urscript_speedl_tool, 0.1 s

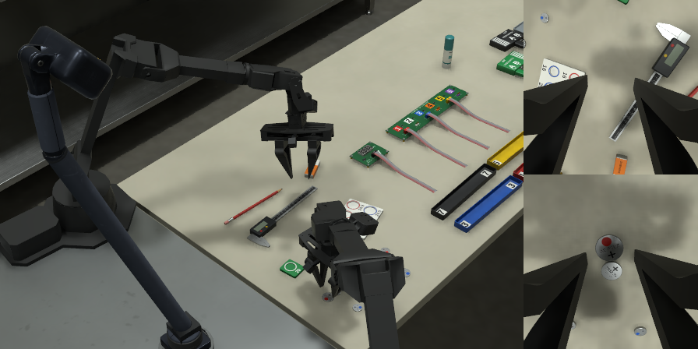R 97 1303 1217, 1 100 0, -62 1 78, 37. L 46 1181 1435, 7 95 -30, -96 14 23, 36. Camera 2132, -2 64 77, 100 3 0

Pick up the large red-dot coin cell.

speedl(in_tool([0.004, -0.007, 0.049, 0.00, 0.05, 0.04]), a=5) # right
rq_move(111) # right
speedl(in_tool([0.000, 0.000, 0.000, 0.00, 0.00, 0.00]), a=5) # left
rq_move(114) # left
